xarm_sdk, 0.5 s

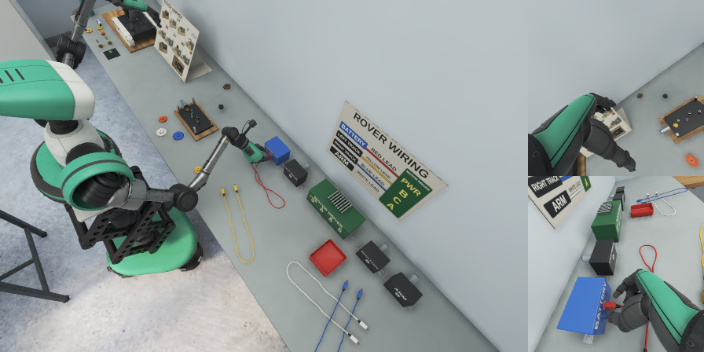R 670 -253 870, 69 8 -72, -14 -96 -25, 13, tips 13 28 124, 15 68 126, 7 43 69, -10 41 60, -22 40 55. L 477 359 1234, 0 0 -100, -100 0 0, 96, tips 15 12 123, 21 -106 124, 4 -106 125, -13 -107 122, -28 -104 102. Base. Camera 195 -823 1911, 32 39 -86, 80 -60 3
right.set_servo_cartesian([669.8, -253.3, 870.0, -161.1, -40.7, -21.1])
right.set_gripper_position(113)
right.move_thumb(13.5, 27.9, 123.8)
right.move_index(14.9, 68.1, 125.5)
right.move_middle(6.8, 43.2, 68.6)
right.move_ring(-10.4, 41.1, 59.9)
right.move_little(-21.6, 40.3, 55.1)
left.set_servo_cartesian([476.7, 358.9, 1233.7, 179.9, -0.2, -90.0])
left.set_gripper_position(850)
left.move_thumb(15.1, 12.0, 123.1)
left.move_index(21.1, -105.7, 124.2)
left.move_middle(4.0, -106.2, 125.3)
left.move_ring(-12.5, -106.9, 121.5)
left.move_little(-28.1, -104.4, 102.2)
base.move(0.0, 0.0, 0.0)

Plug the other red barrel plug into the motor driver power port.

right.set_servo_cartesian([628.8, -243.2, 883.2, -165.9, -42.9, 2.5])
right.set_gripper_position(121)
right.move_thumb(14.6, 26.6, 124.3)
right.move_index(15.1, 67.6, 125.3)
right.move_middle(6.3, 43.2, 72.4)
right.move_ring(-10.0, 40.1, 65.5)
right.move_little(-21.0, 39.0, 59.2)
left.set_servo_cartesian([476.4, 358.9, 1233.8, 180.0, -0.2, -90.0])
base.move(0.1, 0.1, 0.0)
